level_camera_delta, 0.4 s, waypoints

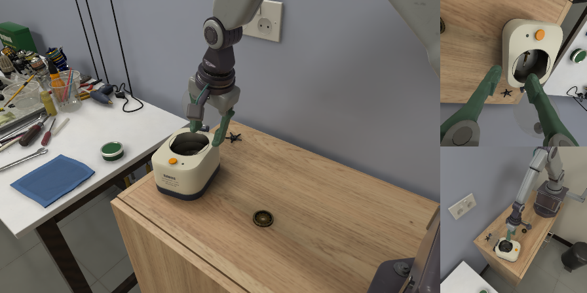R -37 367 534, -17 97 17, -79 -24 56, 40. Camera 511, -2 61 80, 100 3 0

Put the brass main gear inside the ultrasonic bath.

R558515466507516524510
